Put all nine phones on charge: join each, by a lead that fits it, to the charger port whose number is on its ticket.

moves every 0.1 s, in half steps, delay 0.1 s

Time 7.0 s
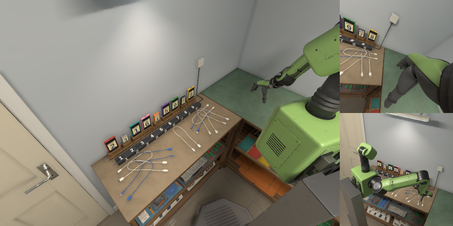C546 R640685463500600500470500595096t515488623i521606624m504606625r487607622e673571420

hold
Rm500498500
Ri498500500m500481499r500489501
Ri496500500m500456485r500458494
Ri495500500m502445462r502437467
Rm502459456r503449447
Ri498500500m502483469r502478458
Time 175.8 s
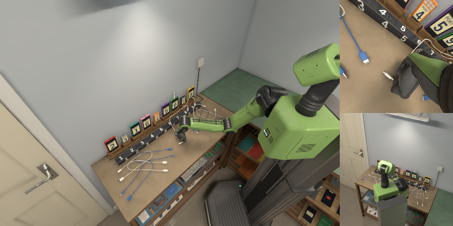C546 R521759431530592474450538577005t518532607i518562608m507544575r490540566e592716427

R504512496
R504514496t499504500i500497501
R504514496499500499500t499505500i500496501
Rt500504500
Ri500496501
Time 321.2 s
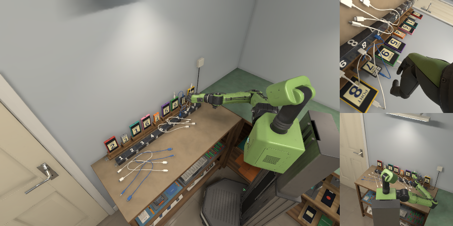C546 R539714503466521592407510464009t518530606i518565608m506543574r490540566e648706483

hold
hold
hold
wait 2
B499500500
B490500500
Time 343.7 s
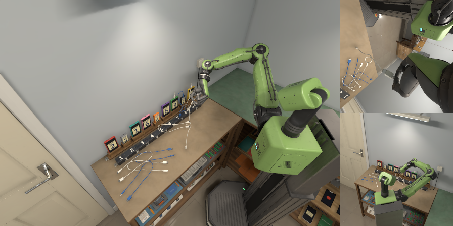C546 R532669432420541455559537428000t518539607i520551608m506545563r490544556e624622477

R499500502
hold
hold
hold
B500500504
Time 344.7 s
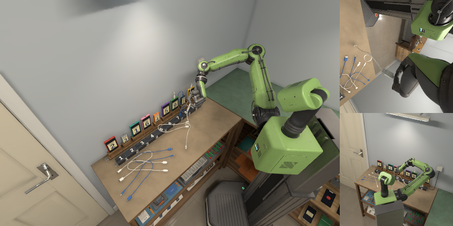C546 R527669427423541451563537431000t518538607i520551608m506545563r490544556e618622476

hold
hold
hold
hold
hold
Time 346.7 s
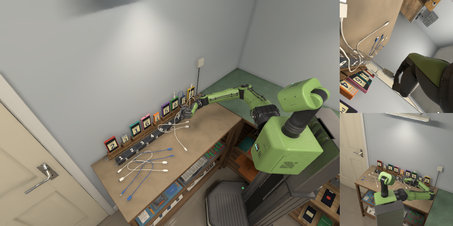C546 R512718461401490502497508400000t517539607i519551608m506545563r490544556e630699484

R456518519493552492500t504522484
R463518519492550491500
R470520520490550490500
R476524522487550488500
R480530523485550486500
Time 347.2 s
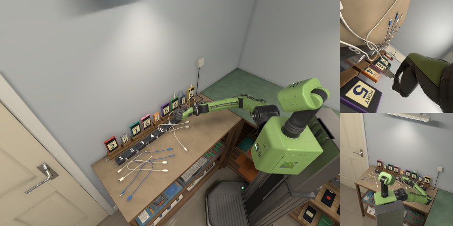C546 R504724467409498541459503409000t517539607i519551608m506545563r490544556e630711478

R485542524483552482500
R486554522480550480500
R484556518482540484500
R485550514487526488500
R491532508493514492500t503520485i504482485
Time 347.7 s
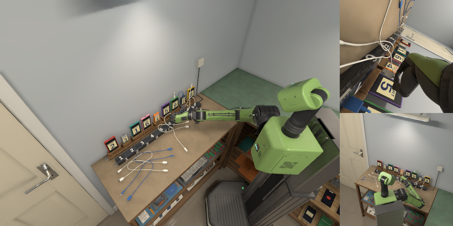C546 R500737474433519572427499432000t517539607i519551608m506545563r490544556e623730463

Rt502516489i503485489m500501499r500500499
Rt502512493i503489493
Rt502511493i502490493
hold
Rr500500501
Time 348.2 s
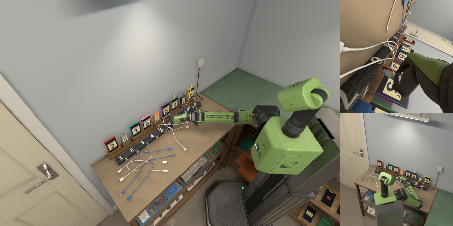C546 R500740475437522574424500435000t517539607i519551608m506546562r490544555e621733459

hold
hold
hold
R500500497
R501500496
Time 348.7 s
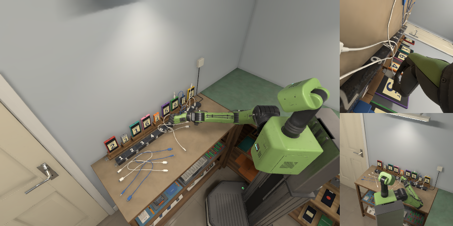C546 R500740475437522574424500435000t517539607i519551608m506546562r490544556e621733459

hold
hold
hold
R498502499497504498500
R495504496495506496500
R495504496
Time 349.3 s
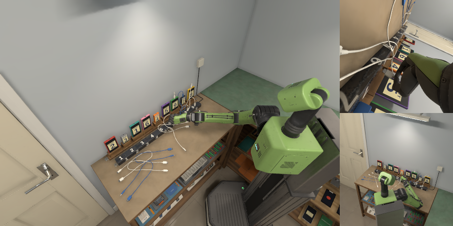C546 R500740474438524575423500437000t517538607i519551608m506546562r490544556e620734458

R497506498
R500508500
R500508500
R502508497501500498500
R505504494
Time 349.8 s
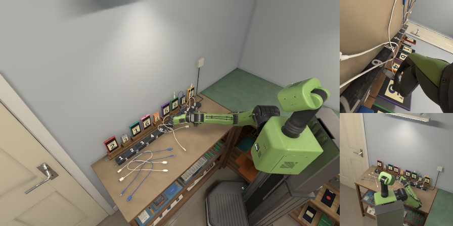C546 R499742474439524575422500437000t517538607i519551608m506546562r490544556e619735457

R508504493t502513492i503489492m500499501
R508504493498500499500t502515491i503487491
R506506492t503517489i504485489
R505506494498500499500t503519487i504483487
R502508497t503521485i504482485
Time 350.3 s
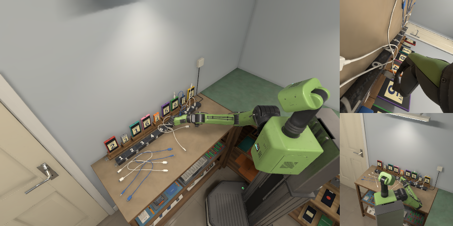C546 R501741472438525575423501436000t517538607i519551608m506545563r490544556e621735457

R501510498t504522484i505480484
R500510500
hold
Ri505480483
hold
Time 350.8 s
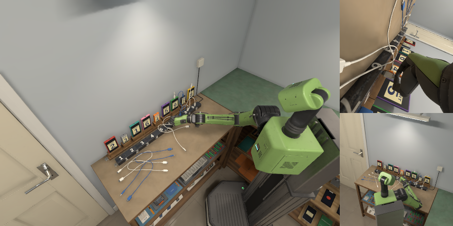C546 R501741472438525574423500436000t517538607i519551608m506545563r490544556e621735457

hold
R500514503
R499518504500500497500
R499522504
R498526506
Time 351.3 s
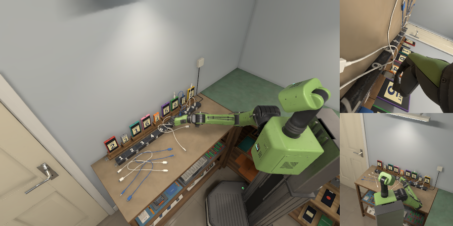C546 R501742472438524574423500436000t517539607i519551608m506545563r490544556e621735457

R498532506
R497536508
R497540508
R495502506500502497500
hold
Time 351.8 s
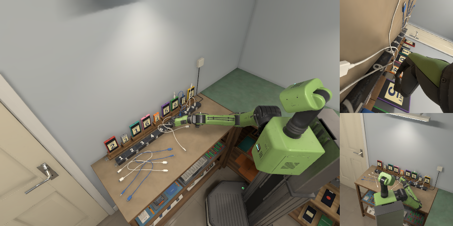C546 R502742471437524574424500435000t513539607i519551609m506545563r490544556e621736456

hold
Rt507521486i505481484
Rt506518488i504484487r500499500
Rt505515490i503486489m500500501r500499501
Rt505513493i503489492m500500502r500499502
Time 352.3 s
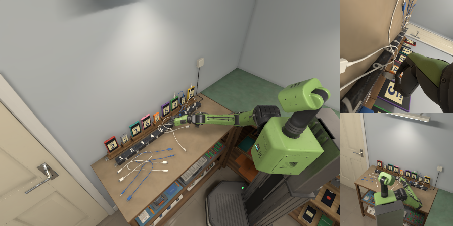C546 R501742472438525574423501436000t514539607i519550608m506545563r490543556e621735457

R499502504498502499500t505510495i502491494m500500503
R500500503t504506497i501494496m500499504r500499503
R500496503
R499494502t504505497i501495496m500499504r500499503
R499492502
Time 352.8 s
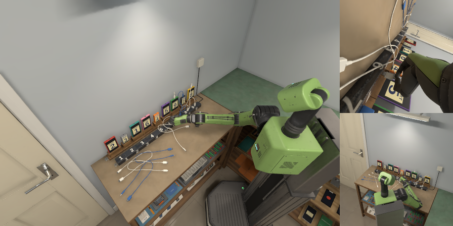C546 R501742473439526575423501437000t514539607i519550609m507544567r490542559e621735457

hold
hold
Rm500501500
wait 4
R498498499
R497498500500500500500
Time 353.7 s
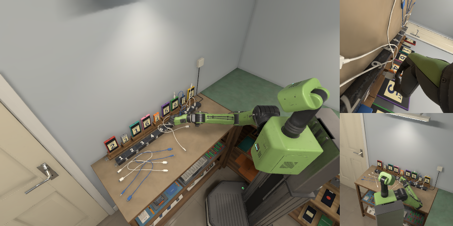C546 R501741473439525575423501437000t514539607i519550608m507544569r490541561e621735457

hold
R500500500
hold
hold
R498502499500496503500
R494504498501494506500
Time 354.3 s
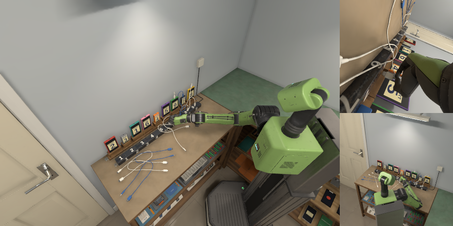C546 R501741473439525575423501437000t514539607i519550608m507544569r490541561e621735457

R493506500501496506500
R496506499500498503500
R498506499
R501508498
R503508500
